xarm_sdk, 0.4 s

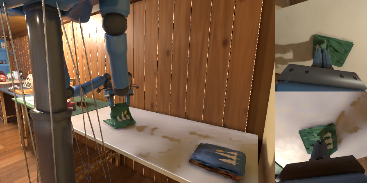R 526 -32 163, 1 2 -100, -49 -87 -3, 4. L 405 39 163, -9 -26 -96, 47 84 -27, 6. Base. Camera -557 -627 482, 89 41 -17, 42 -91 0
right.set_servo_cartesian([525.5, -32.1, 163.4, -178.4, -0.1, -29.4])
right.set_gripper_position(40)
left.set_servo_cartesian([405.1, 39.5, 163.1, -164.3, 2.9, 151.7])
left.set_gripper_position(56)
base.move(0.0, 0.0, 0.0)

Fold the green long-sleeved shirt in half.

right.set_servo_cartesian([535.7, -14.2, 141.3, -179.3, -0.3, -29.5])
right.set_gripper_position(14)
left.set_servo_cartesian([415.7, 58.2, 141.1, -160.2, 3.0, 151.9])
left.set_gripper_position(67)
base.move(-0.1, -0.1, 0.0)
